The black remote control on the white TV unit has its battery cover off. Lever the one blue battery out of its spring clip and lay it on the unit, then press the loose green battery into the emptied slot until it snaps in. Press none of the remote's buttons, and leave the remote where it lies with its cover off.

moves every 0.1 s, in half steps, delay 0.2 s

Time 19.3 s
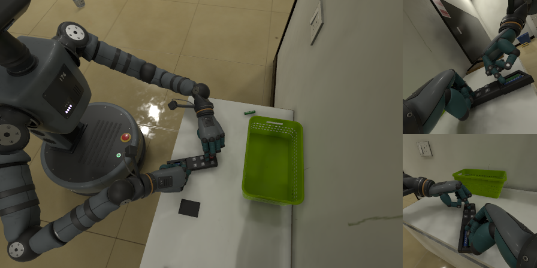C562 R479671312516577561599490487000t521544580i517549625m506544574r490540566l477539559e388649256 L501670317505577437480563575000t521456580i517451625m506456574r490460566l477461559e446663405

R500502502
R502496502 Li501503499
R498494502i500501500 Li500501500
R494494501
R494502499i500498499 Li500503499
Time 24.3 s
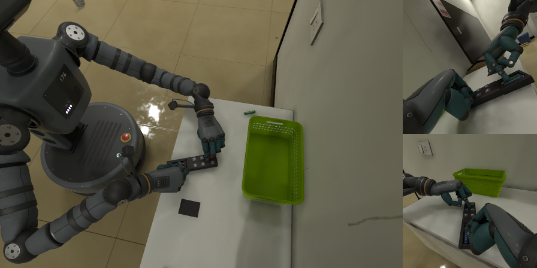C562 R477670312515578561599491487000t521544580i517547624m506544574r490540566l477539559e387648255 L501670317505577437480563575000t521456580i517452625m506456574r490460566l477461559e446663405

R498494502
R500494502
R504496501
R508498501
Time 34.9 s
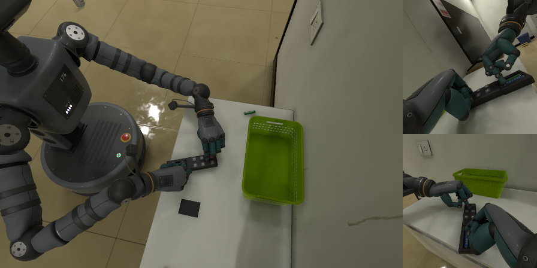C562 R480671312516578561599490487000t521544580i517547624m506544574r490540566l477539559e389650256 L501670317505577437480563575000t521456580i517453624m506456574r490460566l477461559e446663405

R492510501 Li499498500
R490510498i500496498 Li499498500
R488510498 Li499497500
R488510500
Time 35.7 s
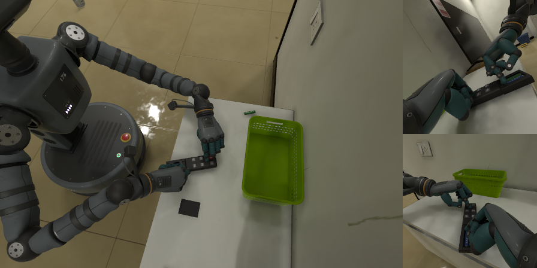C562 R478671312517577561599489487000t521544580i517548625m506544574r490540566l477539559e387649255 L501670317505577437480563575000t521456580i517451625m506456574r490460566l477461559e446663405

Ri500496499 Li499498500
Ri500495498
R492508501i501494498
Li500501499
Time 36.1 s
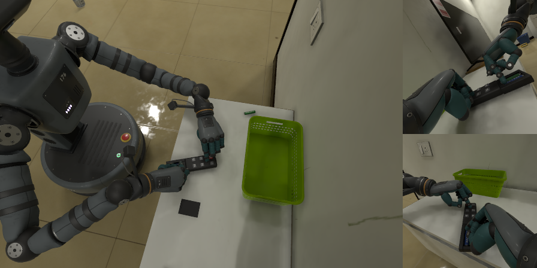C562 R478671312517577561599489487000t521544580i517550625m506544574r490540566l477539559e387649255 L501670317505578437480562575000t521456580i517449625m506456574r490460566l477461559e446663405

R494508501i501493498 Li500502499
Ri501491497 Li500503499
R494506499i501490496 Li500504499
R494504499
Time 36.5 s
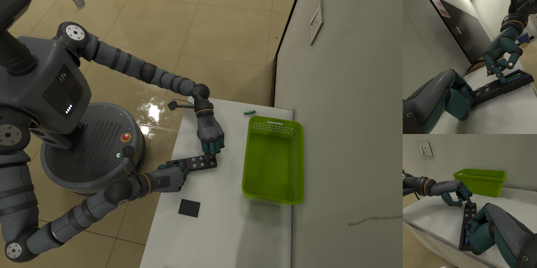C562 R478671312516577561599489487000t521544580i517552626m506544574r490540566l477539559e387649255 L501670317505577437480563575000t521456580i517448625m506456574r490460566l477461559e446663405

Ri502489496 Li500505499
R496504501i502486495
Ri502485495 Li501505499
R494502499i502488496 Li501505498
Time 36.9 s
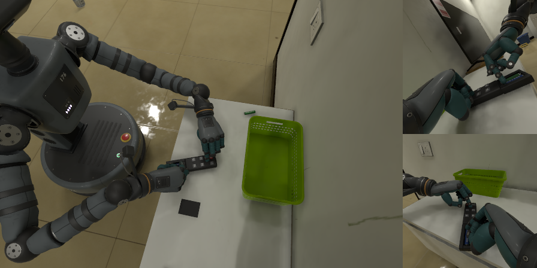C562 R477671312516577561599489487000t521544580i516552626m506544574r490540566l477539559e387649255 L501670317505577437480563575000t521456580i517449625m506456574r490460566l477461559e446663405

R494500499i502487495 Li500504499
Ri502486495 Li500505499
R496500501i503485494 Li501506498
Li501506498
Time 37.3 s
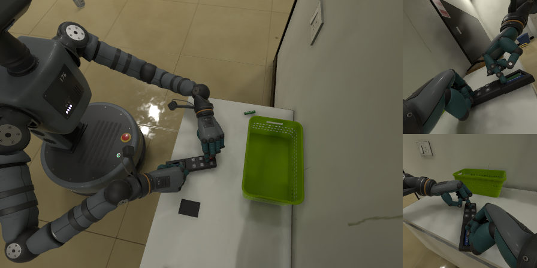C562 R478671312516578561599490487000t521544580i517551625m506544574r490540566l477539559e387649255 L501670317505577437480563575000t521456580i517450625m506456574r490460566l477461559e446663405

R494498501
Ri502488495
R494498501 Li500504498
R494496501500500502500
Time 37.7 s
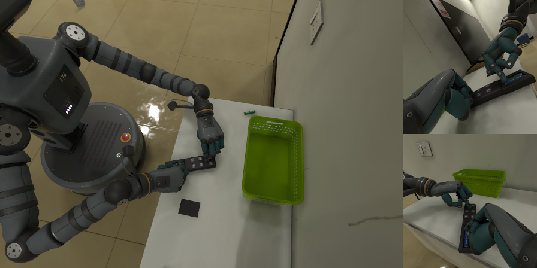C562 R478670312516578561599490487000t521544580i518547624m506544574r490540566l477539559e387649255 L501670316504577437480563575000t521456580i517452625m506456574r490460566l477461559e446663405

R491496503
R492498501 Li500504499
R494498501
R494498501 Li500503499
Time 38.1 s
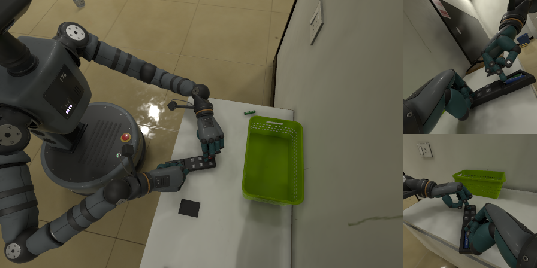C562 R478669312517577561599490487000t521544580i517547624m506544574r490540566l477539559e387648255 L500670316504577437480563575000t521456580i517452624m506456574r490460566l477461559e446663405

R498500502 Li500504498
R504500503
R505500505i502489495 Li501505498
R504496503i501493497 Li501507497
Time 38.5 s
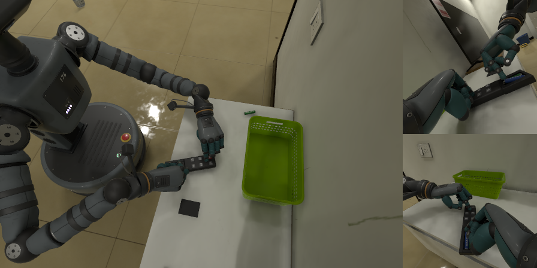C562 R478668312516578561599490487000t521543580i518544623m506544574r490540566l477539559e388648255 L500670316504577437480563575000t521456580i517451625m506456574r490460566l477461559e446663405

R502490500i500496498 Li501507498
R500484500i499501500 Li501508497
R500488502i499505502 Li501510497
Ri499506502 Li501507497
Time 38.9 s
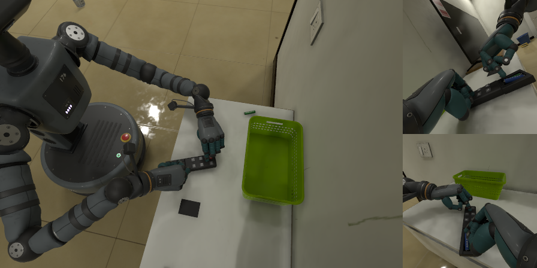C562 R479667312515578561599491487000t521543581i518542622m506544574r490540566l477539559e389648255 L501670317505577437480563575000t521456580i517451625m506456574r490460566l477461559e446663405

R500498502
Ri500502501 Li501505498
hold
R498498502498496498500
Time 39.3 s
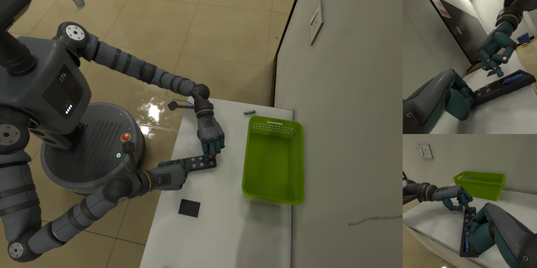C562 R479666312516578561599491487000t521544580i518546624m506544574r490540566l477539559e389648255 L501670316505577437480563575000t521456580i517452624m506456574r490460566l477461559e446663405

R496496501495490495500 Li500504499
R496494501493482495500
R494492501489476492500
R491490503487472490500i500501500
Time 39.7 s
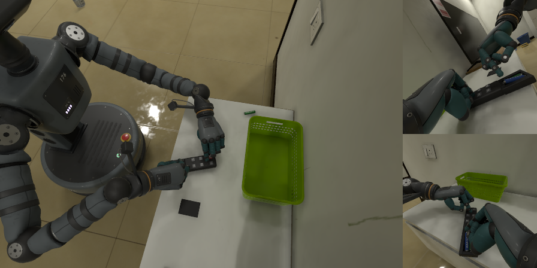C562 R478665312513579559599488495000t521544580i518547624m506544574r490540566l477539559e390647255 L501670316505577437480563575000t521456580i517452625m506456574r490460566l477461559e446663405

R491490503487470490500
R491490503487470492500
R491490503489472492500
R493492503491478493500
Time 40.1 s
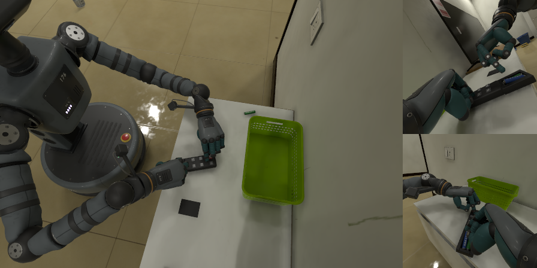C562 R476664312506584554597481518000t521544580i518548624m506544574r490540566l477539559e392646255 L501670316505577437480563575000t521456580i517452625m506456574r490460566l477461559e446663405

R496496501495486495500e506494499
R498498502 Li501505498
hold
hold
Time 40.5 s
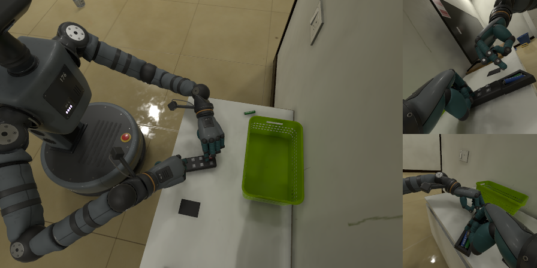C562 R475663312503586551593479530000t521544580i518548624m506544574r490540566l477539559e393645255 L501670316505577437480563575000t521456580i517452625m506456574r490460566l477461559e446664405

Li500504499
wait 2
Rt500500502i499503501
Rt499499515i497517504 Li501505498
Rt497483537i497537504
Rt495455540i499545499l501500500
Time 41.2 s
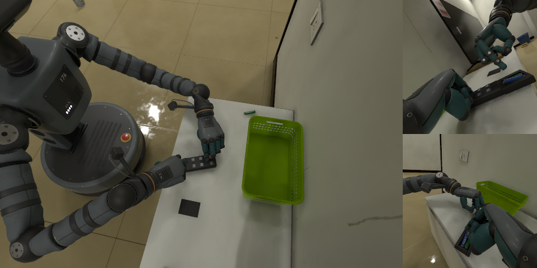C562 R475663313503586551593479530000t521544582i517550625m506544574r490540566l477539559e393645255 L501670316505577437480563575000t521456580i517452625m506456574r490460566l477461559e446663405

Rt496450525i501537496 Li500503499
Rt498463506i501523495l501500500
Rt499483498
Li500504498
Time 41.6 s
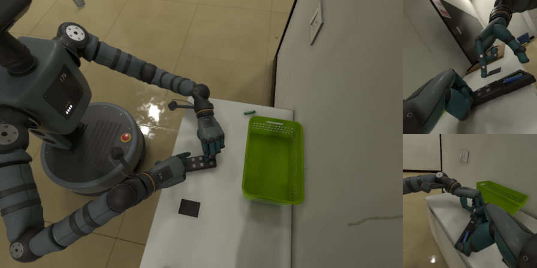C562 R475663313503586551593479530063t516494625i516600625m506544574r490540566l478539559e393645255 L501670316505577437480563575000t521456580i517452625m506456574r490460566l477461559e447663405

hold
R500500500498498500500t500504501i500495501
R500500502496494497500t500510501i500489501 Li501505498
R502502502495486495500t500514501i499490500 Li500504498
R504502503491476493500t500512497i500494498
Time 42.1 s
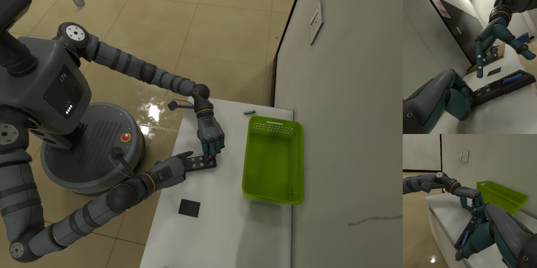C562 R475663312503587550593479531065t515491624i516598626m506544574r490540566l478539559e393645255 L501670316505577437480563575000t521456580i517452624m506456574r490460566l477461559e447663405

R504502503487472492500t500510492i500493490 Li500503498
R503504505485470490500t500512484i500488482 Li500502499
R503504505485468490500t501510486i501490485
R505504505485466490500t501511490i501491492 Li500501499
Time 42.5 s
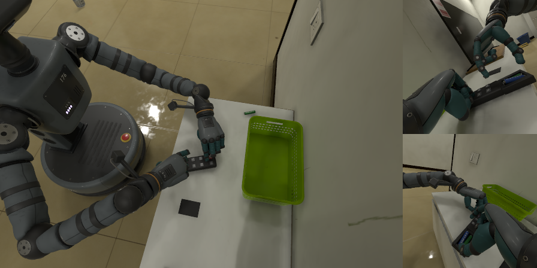C562 R476663313499590544584477549041t516508619i515584620m506544574r490540566l478539559e398646258 L501670316505577437480563575000t521456580i517452624m506456574r490460566l477461559e447663405

R503504505487466490500t501511496i501490498
R503504505487468490500t501512499i501489500 Li500500499
R503504505485468490500t500502499i501498499r500500499
R503504505485468490500t499494500i500499500r500500499 Li499500499
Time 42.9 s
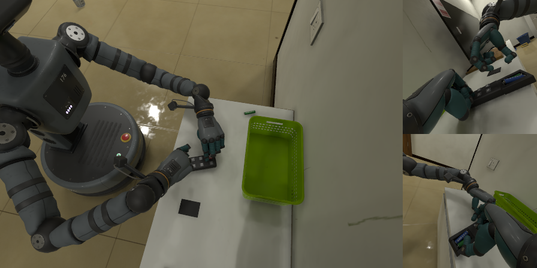C562 R476665313497594534567477571019t517523606i517570608m506544574r490540566l478539559e405646261 L501670316505577437480563575000t521456580i517452625m506456574r490460566l477461559e446663405

R503504505485468490500t500498500i500497500r499500500 Li499499500
R501504504485468490500t500502500r500500501
R502504502487468490500
R504504503487468490500t500505500 Li499499500
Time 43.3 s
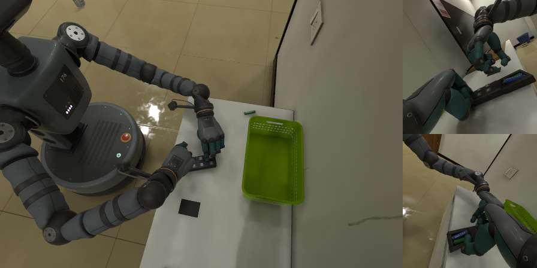C562 R477666313497597524548481585019t517522606i517567608m506544574r490540566l478539559e410645264 L501670316505577437480563575000t521456580i517451625m506456574r490460566l477461559e446663405

R503504505485468490500t501504500
R501504504485468490500t501504499i501495498r500500499 Li499498500
R501506504485468490500t500499500i500499500 Li499498500
R501506504485468490500t500501499i500498499 Li499498500
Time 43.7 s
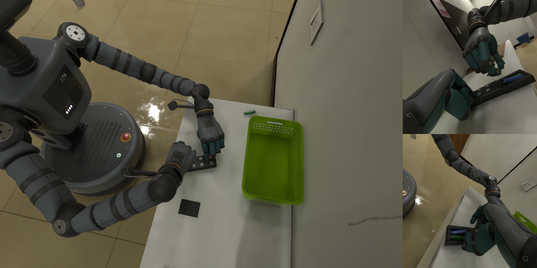C562 R478667314501599512521488597011t517528606i517565608m506544574r490540566l478539559e417642269 L501670317505577437480563575000t521456580i517451625m506456574r490460566l477461559e446664405

R502506502487470490500t500500501i500502501 Li499498500
R502506502491476493500 Li499498500
R500510502493482495500 Li499498500
R500512502
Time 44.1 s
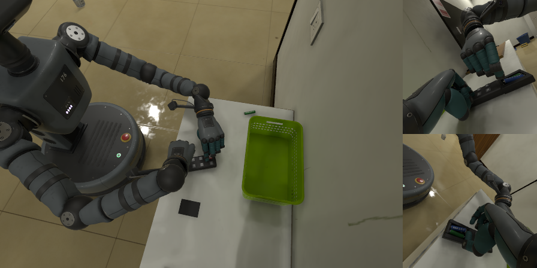C562 R479668314507600503497497600010t517529606i518564608m506544574r490540566l478539559e421640273 L501670317505577437480563575000t521456580i517450625m506456574r490460566l477461559e446664405

R500514500 Li499497500
R498514500500500500500
R498512500
R500512500
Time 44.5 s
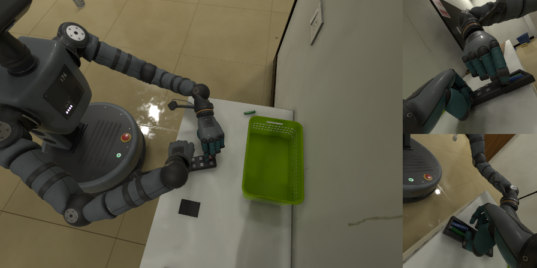C562 R479671314508600501491500600010t518529607i518564608m506544574r490540566l478539559e421641273 L501670317505577437480563575000t521456580i517450625m506456574r490460566l477461559e446664405

R500510500
R500506502
hold
hold
